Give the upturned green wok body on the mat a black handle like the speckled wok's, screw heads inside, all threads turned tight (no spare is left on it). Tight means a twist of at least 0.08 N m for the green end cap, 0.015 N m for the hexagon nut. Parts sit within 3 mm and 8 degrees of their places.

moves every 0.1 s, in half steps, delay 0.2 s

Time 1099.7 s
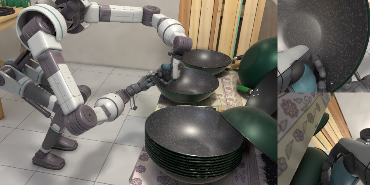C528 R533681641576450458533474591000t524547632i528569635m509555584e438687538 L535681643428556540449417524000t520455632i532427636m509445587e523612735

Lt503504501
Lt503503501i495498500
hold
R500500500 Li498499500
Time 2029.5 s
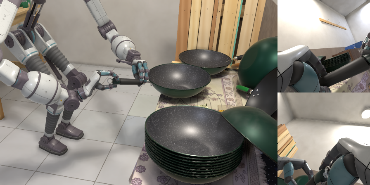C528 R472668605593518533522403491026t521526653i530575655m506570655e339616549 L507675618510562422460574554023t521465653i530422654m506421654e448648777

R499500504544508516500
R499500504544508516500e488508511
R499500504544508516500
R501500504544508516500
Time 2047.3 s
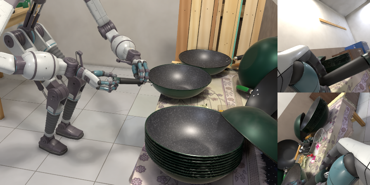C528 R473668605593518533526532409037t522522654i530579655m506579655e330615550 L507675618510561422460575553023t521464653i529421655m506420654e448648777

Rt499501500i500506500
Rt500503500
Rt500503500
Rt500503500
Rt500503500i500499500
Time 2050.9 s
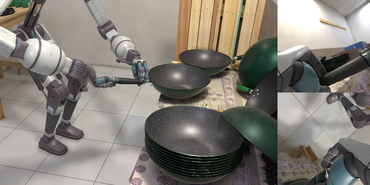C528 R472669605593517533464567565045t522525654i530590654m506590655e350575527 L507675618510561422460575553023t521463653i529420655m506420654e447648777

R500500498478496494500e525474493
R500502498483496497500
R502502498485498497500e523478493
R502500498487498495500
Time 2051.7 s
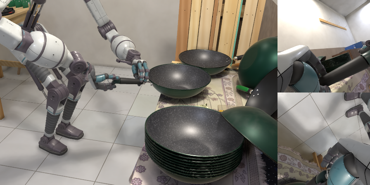C528 R472669605592518534468586541045t522525654i530590654m506590655e355569525 L507675618510561422460575553023t522463653i529420655m506420654e448648777

R502500498487498495500
R500502498487498495500
R500500498487498495500
R502498500487498495500
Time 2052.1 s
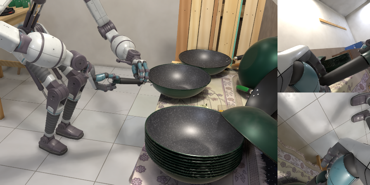C528 R472669605592518534471590531045t522525654i530590654m506590655e351573526 L507675618510561422460575553023t522463653i529420655m506420654e448648777

R502500500489498496500
hold
R500500500
hold
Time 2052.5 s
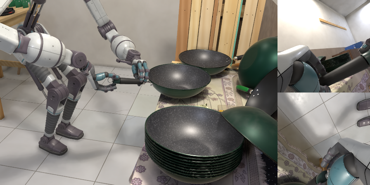C528 R472669605592518534473593525045t522525654i530590654m506590655e350575527 L507675618510561422460575553023t522463653i529420655m506420654e448648777

hold
Rt500503500i500499500m500498500
Rt500506500i500496500m500495500
Rm500495500
Rt500500499i500496501m500495500
Ri500496500m500495500
Ri500495500m500495500
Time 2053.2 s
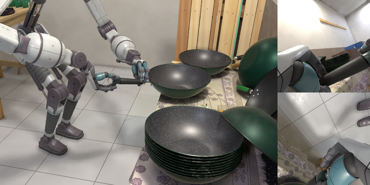C528 R472669605592518534473593525037t522528654i530586655m506585655e350575527 L507675618510561422460575554023t521463653i529420655m506420654e448648777

Ri500493500m500495500
Ri500495500m500495500 Lt503480494i500515495
Ri500494500m500495500
Ri500494500m500495500
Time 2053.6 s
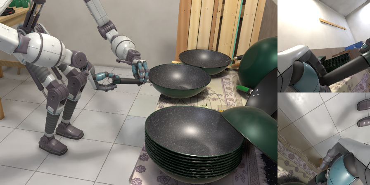C528 R472669605592518534472593525033t522526653i530579655m506579655e350575527 L507675618510561422460575553023t521463653i529420655m506420654e448648777

Ri500494500m500495500
Ri500494500m500499500
Ri500494499
Rt500503500i500498499m500498499
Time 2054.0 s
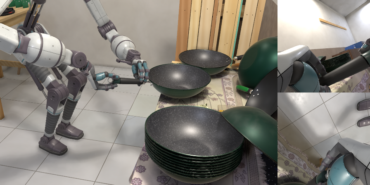C528 R472669605592518534472593525029t522525653i530574655m506575655e350575527 L507675618510561422460575553023t521463653i529420655m506420654e448648777

Rt500507500i500497499m500497499
Rt500510499i500496499m500496499
Rt500509499
Rt500509499i500494498m500495499
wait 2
Rt501510498
R500500500507502503500
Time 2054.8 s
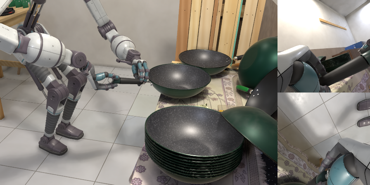C528 R472669605592518534473593525026t521527654i530571655m506574655e350575527 L507675618510561422460575553023t521463653i529420655m506420654e448648777

R500500500515504505500m500495498
R500500500518504507500
R500500502518502507500i499494498
R500500502518502507500t501511498
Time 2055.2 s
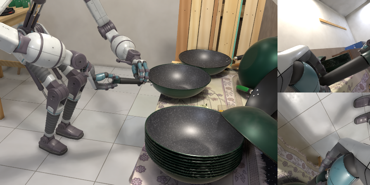C528 R472669605592518533470589535026t522527653i530571655m505574655e351573526 L507675618510561422460575553023t522463653i529420655m506420654e448648777

R500500502518502507500
R500500502518502507500
R500502500515504505500
R500502500513504505500t500512498e502498500
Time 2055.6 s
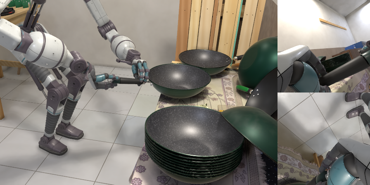C528 R472669605592518534467583546025t522527653i530571655m505574655e357567524 L507675618510561422460575553023t522463653i529420655m506420654e448648777

R500500502513502505500e488512502
R501498504515502505500
R500498502515502505500
R500498502515502505500
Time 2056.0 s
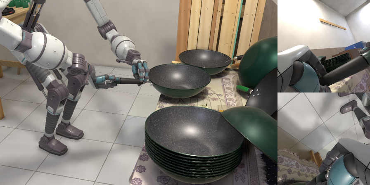C528 R472669605593518533465576555025t521527653i530571655m505574655e355569525 L507675618510561422460575553023t521463653i529420655m506420654e448648777

R500500502513502504500
R500500500513502504500
R500500500513502505500
R500500502518504507500
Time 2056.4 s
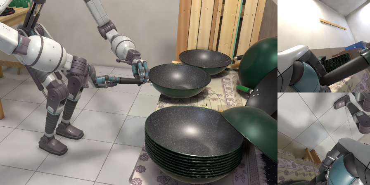C528 R472669605592518534464569562025t521527653i530571655m505574655e351574526 L507675618510561422460575553023t522463653i529420655m506420654e448648777

R500500502531506510500
R500500502546510515500
R500498502555512518500
R500498502559512521500
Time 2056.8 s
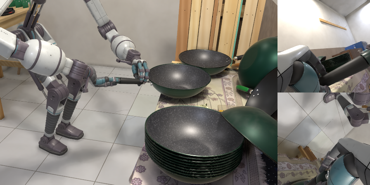C528 R472669605592519533462550578025t521527653i530571655m505574655e347580528 L507675618510561422460575553023t522463653i529420655m506420654e448648777

R500498502564512522500
R502498502566512522500
R502500502566514522500
R502500502564514522500e504542520
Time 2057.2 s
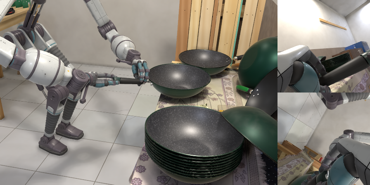C528 R472669605592519534466496594025t521527653i530571655m505574655e345590532 L507675618510561422460575553023t522463653i529420655m506419654e448648777

R500500502564512522500
R500500502566512522500
R500502502566514524500m501494497
R502500502564514524500
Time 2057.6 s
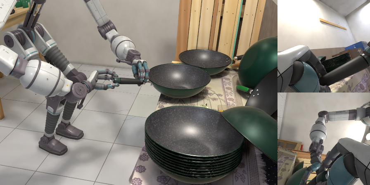C528 R472668606592518534478453586025t521527653i530571655m505574655e345599537 L507675618510561422460575553023t522463653i529420655m506419654e448648777

R500500502564512522500
R500500502564512522500e496538523
R501502504564514524500
R501500504564514524500
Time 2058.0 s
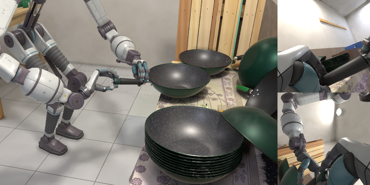C528 R472668605592518534496416555025t521527653i530571655m506574655e344607542 L507675618510562422460574554023t522463653i529420655m506420654e448648777

R501500504564512524500
R501500504564512522500
R499502504566514524500e486526521
R499502504566514524500
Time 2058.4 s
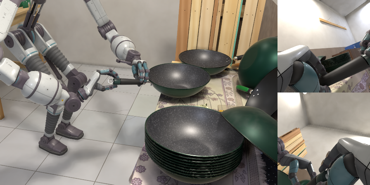C528 R472667605592518533518402503025t521527653i530572655m506575655e341614547 L507675618510562422460574554023t522463653i529420655m506420654e447648777

R501502504564512524500
R501502504564512524500
R499502504564514524500
R499502506564514524500
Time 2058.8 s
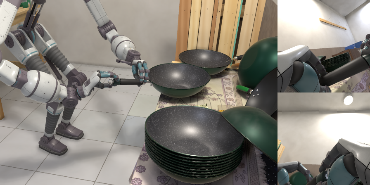C528 R472667605593518533531413461025t521528653i530572655m506575655e337618551 L507675618510562422460574554023t521464653i529421654m506420654e448648777

R501502504564512524500e482508512
R501502504566512524500
R501502504566512524500 Li500513496m501504499
R499502506564512524500
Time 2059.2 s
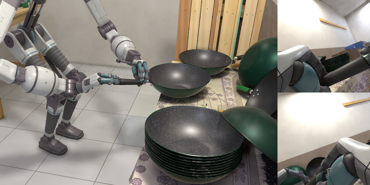C528 R473667604593518533537448423025t521528653i530572655m506575655e332619553 L507675618510562422460574554023t521464653i529421654m506421654e448648777

R499502506564512524500e490494500
R499502506564512524500
R501502504564512526500
R499502504564510526500
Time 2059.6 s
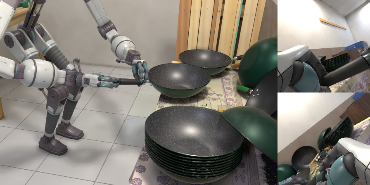C528 R473667604593518533534496406025t522528653i530572655m506575655e329618554 L507675618510562422460574554023t521464653i529421654m506421654e447648777

R499500506548508517500
R499500506522504508500
R499500504
hold
